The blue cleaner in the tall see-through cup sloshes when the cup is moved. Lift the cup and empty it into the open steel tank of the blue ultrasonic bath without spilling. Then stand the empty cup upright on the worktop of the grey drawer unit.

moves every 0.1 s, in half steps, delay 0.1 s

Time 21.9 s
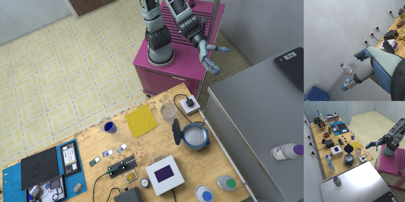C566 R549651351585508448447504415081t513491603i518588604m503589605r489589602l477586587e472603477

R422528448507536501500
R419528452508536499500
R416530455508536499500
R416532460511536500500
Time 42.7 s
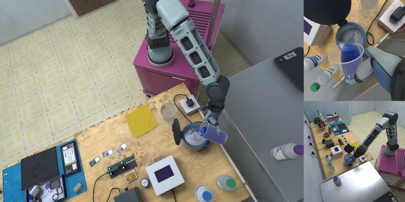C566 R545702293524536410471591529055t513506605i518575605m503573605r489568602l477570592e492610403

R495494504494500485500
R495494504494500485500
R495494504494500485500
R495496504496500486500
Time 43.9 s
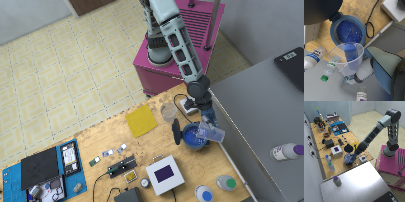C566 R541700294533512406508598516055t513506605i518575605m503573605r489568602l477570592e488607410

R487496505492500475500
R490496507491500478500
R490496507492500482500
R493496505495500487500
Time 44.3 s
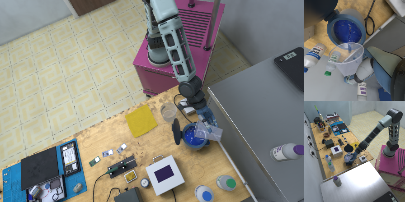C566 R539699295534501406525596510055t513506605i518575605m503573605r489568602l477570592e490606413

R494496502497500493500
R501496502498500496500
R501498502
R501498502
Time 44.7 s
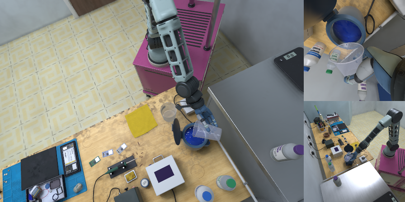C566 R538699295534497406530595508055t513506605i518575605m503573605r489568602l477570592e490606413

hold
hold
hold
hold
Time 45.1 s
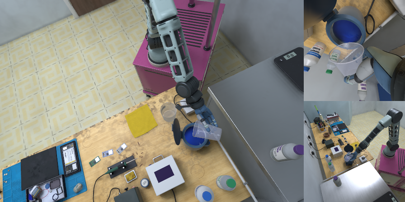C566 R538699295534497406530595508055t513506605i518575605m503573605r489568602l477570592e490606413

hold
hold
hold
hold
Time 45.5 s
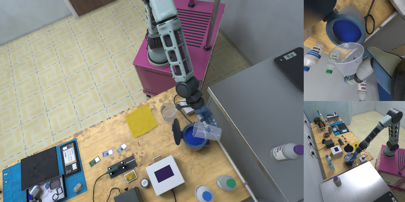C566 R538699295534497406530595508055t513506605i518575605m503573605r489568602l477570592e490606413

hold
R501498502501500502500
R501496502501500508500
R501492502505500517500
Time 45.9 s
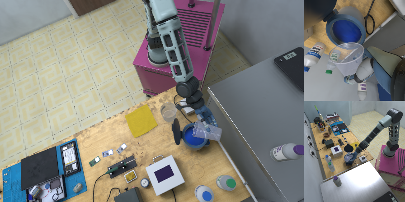C566 R538699295534498406529595508055t513506605i518575605m503573605r489568602l477570592e490606413

R501490502506500526500
R501484502504500531500
R503480503504502535500
R508478503503502538500
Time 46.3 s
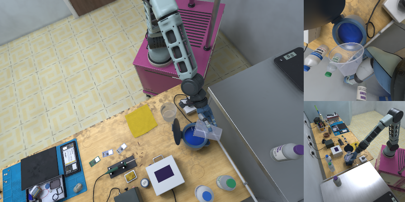C566 R538697296533508406509599512055t513506605i518575605m503573605r489568602l477570592e489606414

R511478506500500537500
R514478507498498538500
R517478508496496536500
R519480509496496536500
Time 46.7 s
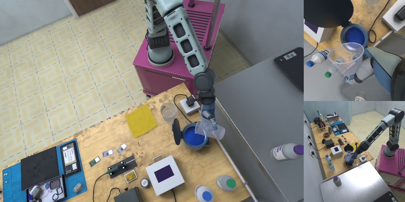C566 R541693297530518406480597512055t513506605i518575605m503573605r489568602l477570592e491605416

R522480510496496536500
R525482513496494536500
R525482513495492535500
R527482512495492535500
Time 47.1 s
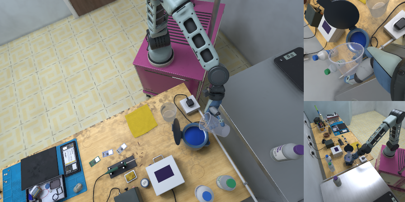C566 R545689299529523407454588507055t513506605i518575605m503573605r489568602l477570592e495605416

R530484515493490535500
R533484516495488535500
R533484516497488534500
R535486516497488534500
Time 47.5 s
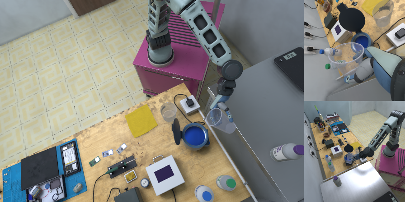C566 R552686302530528409432573500055t513506605i518575605m503573605r489568602l477570592e498606416

R537488517497488534500
R538488519500486535500
R541488520501486534500
R543490521501486532500
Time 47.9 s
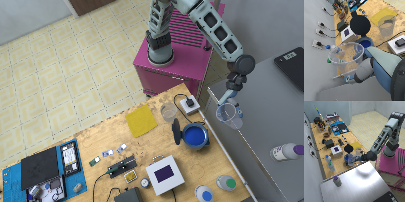C566 R560684305531535412415552491055t513506605i518575605m503573605r489568602l477570592e502607414

R546494522502486532500
R549494523506486534500
R551496524506488534500
R554502525508488534500
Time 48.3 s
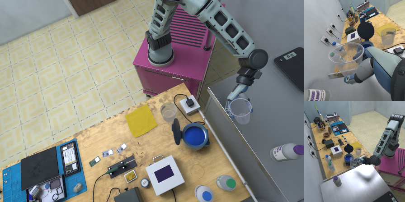C566 R571683310530546416406530483055t513506605i518575605m503573605r489568602l477570592e507609412

R556506524508490534500
R556514524510492535500
R553524523511494532500
R543536521508498523500
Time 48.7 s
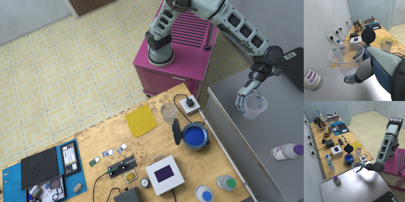C566 R583687315522559422403506478055t513506605i518575605m503573605r489568602l477570592e516613407

R530540515503500512500
R519538509
R509530507
R503522503500500500500
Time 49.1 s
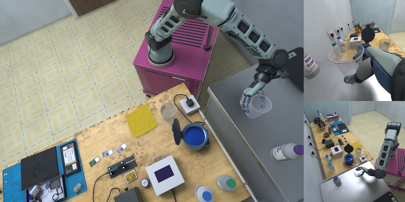C566 R589695318517563424403498477055t513506605i518575605m503573605r489568602l477570592e524618402

R501516502
R499512503
R499506503
hold
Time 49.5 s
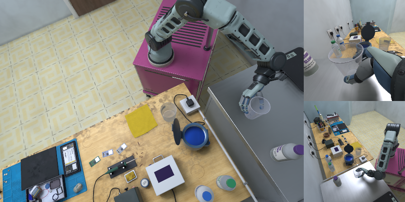C566 R589699318517563424403498477055t513506605i518575605m503573605r489568602l477570592e525620401

hold
R499500503t500510500i500495500m500497500
R499502503t499500500i499500500m500500501r500501500
Rt500498500i500501500m500502500r500502500l500502500
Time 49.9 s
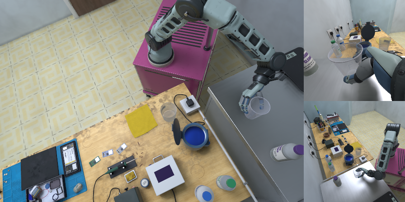C566 R589699318517563424403498477056t514506605i518575605m504573605r489568602l477570592e526620401

Rt499498500i500503500m500503500r500503500l500503500
R500498504t500497500i500504500m500504499r500504500
R499496509t499492500i500508500m500508500r500512500l500510497
R497492519t499486499i500508500m500513500r500519500l500514495
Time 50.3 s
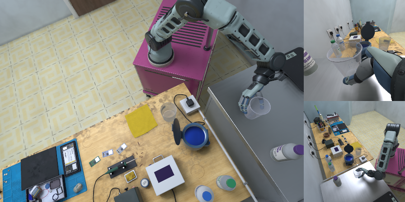C566 R589700319517563424403498477064t514502605i518580605m503577605r489572602l477573592e526620401

R493488529i500506499m500511500l500513495
R489480541i500504499
R487474551l500503498
R488466559
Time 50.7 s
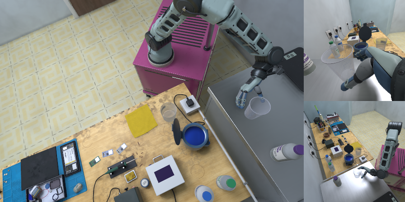C566 R588697326517563424403498477081t513490603i518588604m503589605r489590602l477586587e524617404

R488456564
R486450560
R487446556
R489448550
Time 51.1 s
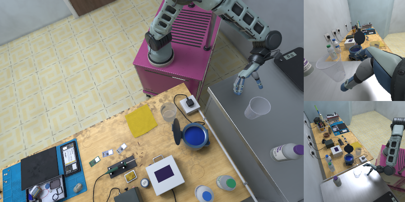C566 R585687339517563424403499477081t513489603i518589604m503589605r489590602l477585587e518611414

R490450543
R492464527
R497480514
R500492506
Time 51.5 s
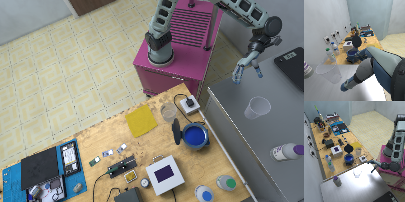C566 R583679346517563424403498477081t513489603i518589604m503589605r489590602l477586587e513607422

hold
hold
hold
hold
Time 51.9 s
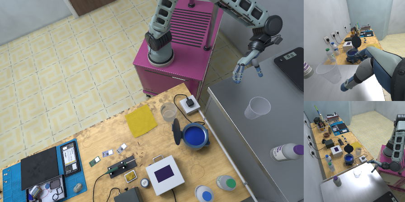C566 R583678346517563424403498477081t513489603i518589604m503589605r489590602l477586587e512607423

hold
hold
hold
hold
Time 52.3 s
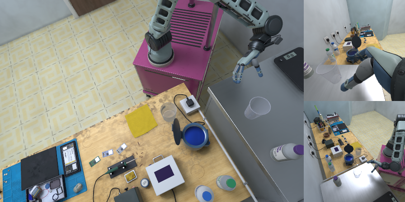C566 R583678346517563424403498477081t513489603i518589604m503589605r489590602l477586587e512607423

hold
hold
hold
hold
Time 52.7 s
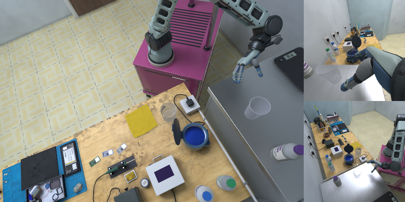C566 R583678346517563424403498477081t513489603i518589604m503589605r489590602l477587586e512607423

hold
hold
hold
hold
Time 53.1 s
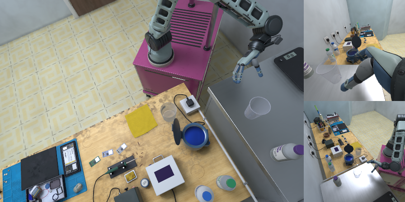C566 R583678346517563424403498477081t513489603i518589604m503589605r489590602l477587586e512607423

done
